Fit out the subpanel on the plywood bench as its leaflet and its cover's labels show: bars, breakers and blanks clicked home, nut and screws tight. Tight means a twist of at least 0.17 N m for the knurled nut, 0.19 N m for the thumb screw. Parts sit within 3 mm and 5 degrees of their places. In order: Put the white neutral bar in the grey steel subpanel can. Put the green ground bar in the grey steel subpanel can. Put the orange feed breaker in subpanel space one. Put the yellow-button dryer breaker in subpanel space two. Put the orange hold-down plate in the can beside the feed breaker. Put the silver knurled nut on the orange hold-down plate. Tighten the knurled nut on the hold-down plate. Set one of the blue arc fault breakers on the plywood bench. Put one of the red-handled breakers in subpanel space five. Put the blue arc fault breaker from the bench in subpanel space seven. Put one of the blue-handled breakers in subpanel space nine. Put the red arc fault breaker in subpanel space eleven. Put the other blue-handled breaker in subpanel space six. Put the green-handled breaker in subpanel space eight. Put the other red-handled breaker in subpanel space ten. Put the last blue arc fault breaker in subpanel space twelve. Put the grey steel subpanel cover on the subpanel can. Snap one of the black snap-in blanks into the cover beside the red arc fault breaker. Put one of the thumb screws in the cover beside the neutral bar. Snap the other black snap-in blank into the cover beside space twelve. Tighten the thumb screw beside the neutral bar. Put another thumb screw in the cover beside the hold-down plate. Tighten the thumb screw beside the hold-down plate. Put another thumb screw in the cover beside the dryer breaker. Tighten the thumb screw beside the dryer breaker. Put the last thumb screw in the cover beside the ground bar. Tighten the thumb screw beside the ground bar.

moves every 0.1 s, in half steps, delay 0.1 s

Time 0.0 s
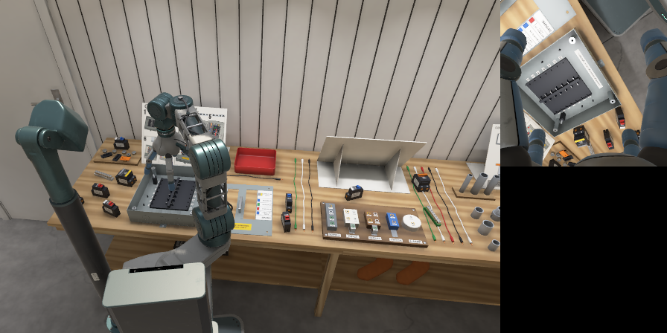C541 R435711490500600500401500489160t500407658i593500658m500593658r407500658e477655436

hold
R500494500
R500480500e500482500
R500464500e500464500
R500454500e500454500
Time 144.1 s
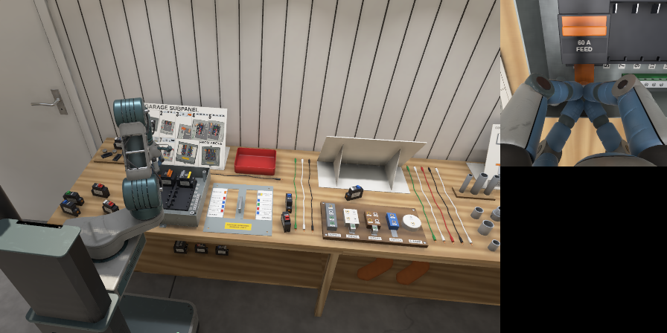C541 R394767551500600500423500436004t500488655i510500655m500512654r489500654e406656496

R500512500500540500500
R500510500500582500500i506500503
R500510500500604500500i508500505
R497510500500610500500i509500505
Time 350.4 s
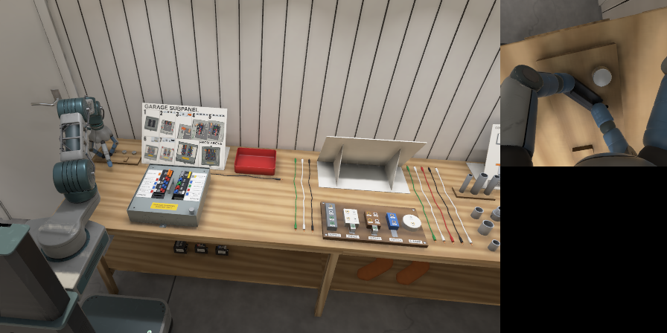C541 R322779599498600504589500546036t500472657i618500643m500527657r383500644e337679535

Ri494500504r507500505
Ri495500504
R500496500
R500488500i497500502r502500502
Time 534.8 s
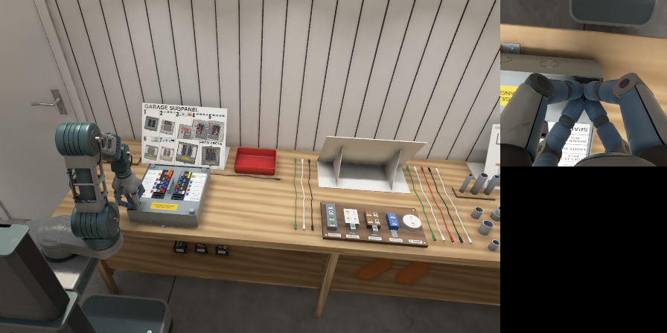C541 R385764497500600500443500582009t500486656i513500655m500513656r489500654e386647447

R502520501500592500500t500504498i495500498m500494497r504500499
R500520500500592500500t500504498i495500498m500493497r505500499
R502520501500592500500t500504498i494500498m500492497r506500498
R502522501500592500500t500505499i493500497m500492497r508500497e495510509
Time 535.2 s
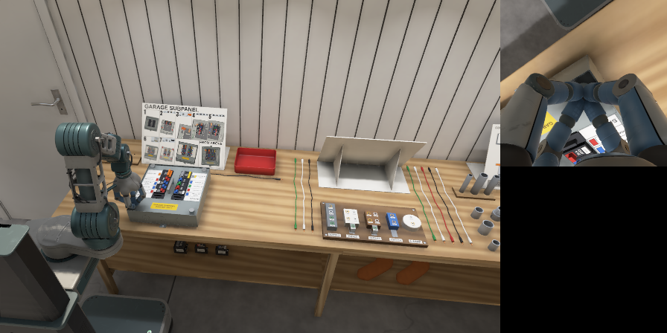C541 R385764497500600501505499600004t500488655i512500655m500511655r489500655e386647447

R500522500500592500500t500505498i491500496m500492496r509500496e494512511
R500522500500592500500t500505498i490500495m500491495r510500495e496510512
R499522502499592502500t500506497i489500494m500489494r511500494
R499522502499592502500
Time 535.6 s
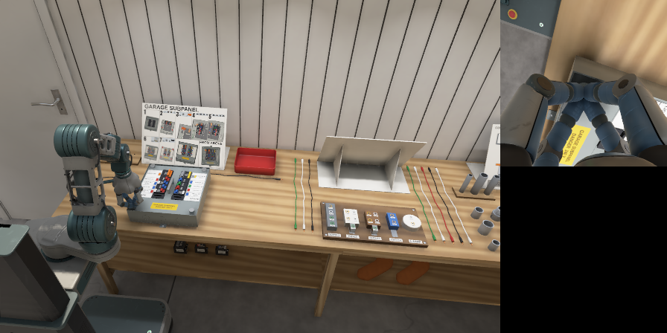C541 R385764497501600500565500576004t500488655i512500655m500511655r489500655e385648446

R499522502500592500500t500508497i487500493m500487493r513500493
R499522502500592500500t500508496i486500492m500486492r514500492
R499522502500594500500t500509495i485500491m500485491r515500491
R500522503500590500500i484500491m500484491r516500491
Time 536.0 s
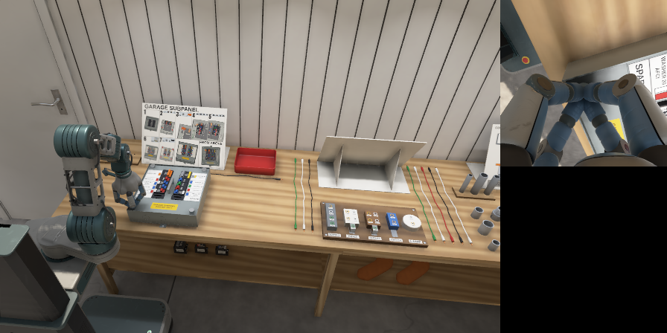C541 R385764497500600500598500521004t500488655i512500655m500511655r489500655e385649446

R500522503500568500500t500510495i483500490m500483490r518500490
R499522502500546500500t500511494i482500489m500482489r519500489e495510506
R499522502500536500500t500512494i481500488m500481488r520500488
R499522502500534500500
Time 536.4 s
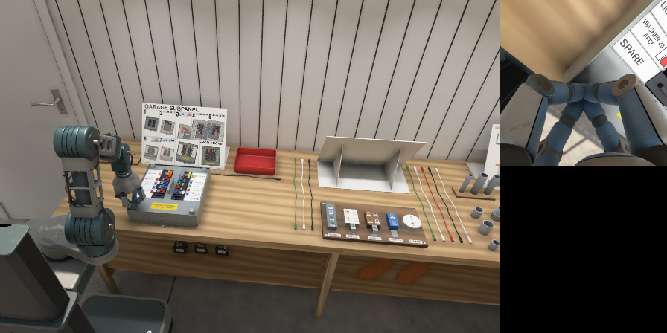C541 R385764497500600500599500484003t500488655i511500655m500511655r489500655e384649446

R500522503500534500500t500513493i479500487m500479487r522500487
R500522503500534500500t500514492i478500486m500478485r523500485
R500500503500494500500i477500485m500477485
Rt500515491i476500484m500476484r525500484
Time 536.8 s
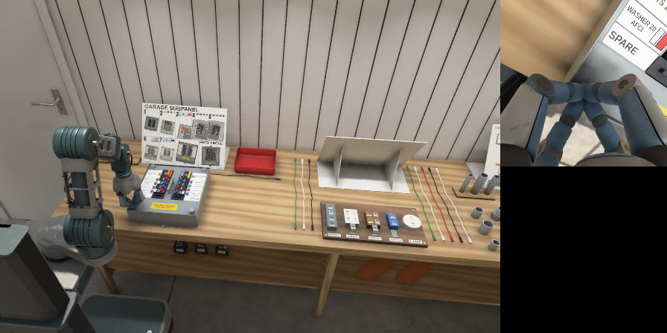C541 R385764497500600499597500474003t500488655i511500655m500511655r489500655e384649445

Rt500516491i475500483m500475483r526500483
Rt500516490i474500482m500474482r527500481
Rt500517489i473500481m500473480r528500480
R500504503
R500514503t500518488i471500479m500471478r530500478
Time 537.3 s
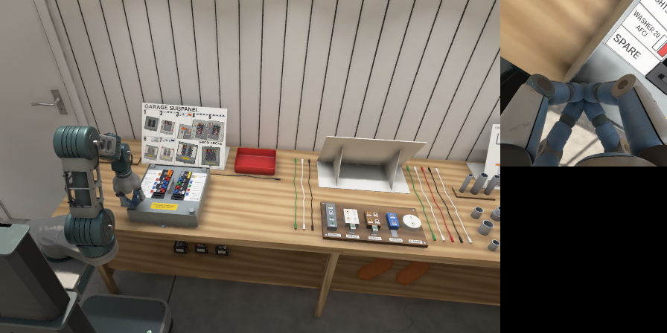C541 R385764497500600499597500477003t500489655i511500655m500511655r489500655e384649446

R500522503503506500500
R500524503502526501500t500520487i470500477m500469477r531500476
R500524503500540500500i469500476m500469476r532500476
R500524503500532500500t500521486i468500475m500468475r533500475
